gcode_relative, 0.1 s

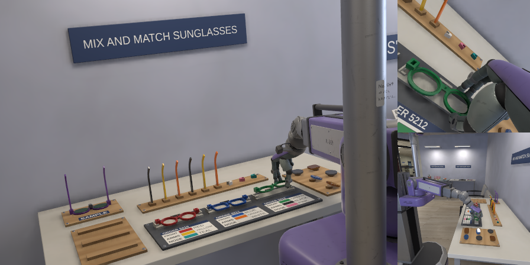R 666 -161 37, 1 0 -100, 100 3 1, 35, tips 15 20 122, 24 70 123, 6 69 123, -8 28 65, -17 31 57. Base. Camera -443 560 534, 91 -36 -22, -39 -92 -10

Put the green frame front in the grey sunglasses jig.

G91 G1 X0.0 Y0.0 Z0.0 A0.0 B0.0 C0.0 S19.6
